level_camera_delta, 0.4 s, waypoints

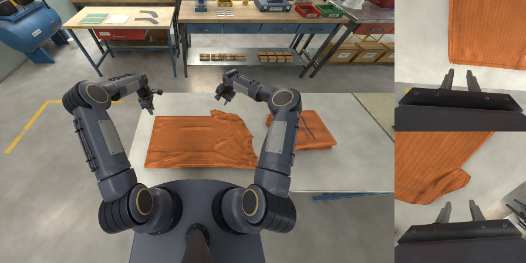R 167 655 646, -3 97 23, -78 -17 60, 44. L -290 659 567, 1 100 -1, 0 -1 -100, 30. Base. Head 0 58. Camera 1578, 0 85 53, 100 0 0

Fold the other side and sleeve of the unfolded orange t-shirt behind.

R483508501503446484500 L496505510501500500500 B500500500 E499500
